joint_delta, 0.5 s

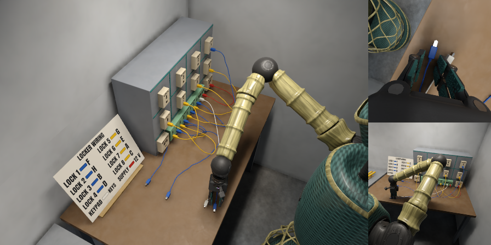R joints 115 15 61 120 -75 -52 -15, 529 123 30, -4 12 -99, 94 33 0, 32. Torso joints 546. Base. Camera 295 818 1265, 36 -61 -71, -86 -51 0

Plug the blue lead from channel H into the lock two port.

R494498495499491505504468 B500500500
